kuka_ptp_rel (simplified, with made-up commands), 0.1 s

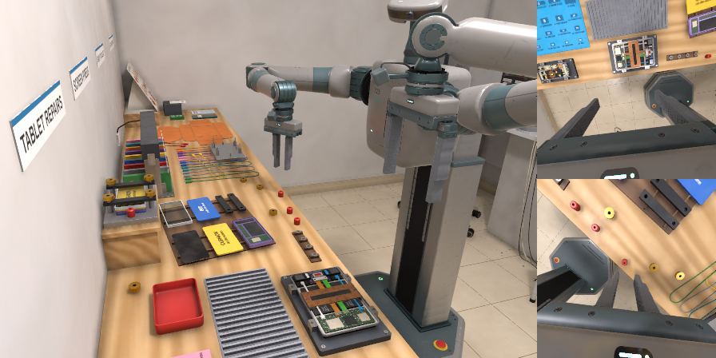R joints 89 46 -90 140 -91 90 -123, 401 -186 864, 0 0 -100, 60 -80 0, 34. L joints 8 108 14 123 -63 98 -144, 372 475 1071, 0 0 -100, 0 -100 0, 128. Torso joints 614. Base. Camera 829 1059 1361, -27 -88 -39, -96 29 1

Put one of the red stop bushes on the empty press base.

R: PTP_REL {A1 -0.38, A2 -0.64, A3 -0.23, A4 -0.57, A5 -0.51, A6 -0.09, A7 -0.67}
